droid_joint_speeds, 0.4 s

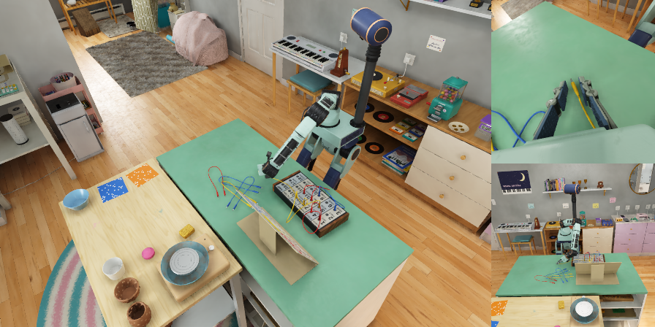R joints -33 66 -29 85 -10 67 135, 477 -62 29, -34 -67 -66, -89 45 0, 29. Torso joints 345. Base. Camera 1296 1012 1342, -40 -61 -68, -81 59 -6

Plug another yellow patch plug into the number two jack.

[0.00, 0.08, 0.01, -0.07, 0.00, 0.04, 0.01, 0.79, 0.000, 0.000, 0.000, 0.000]
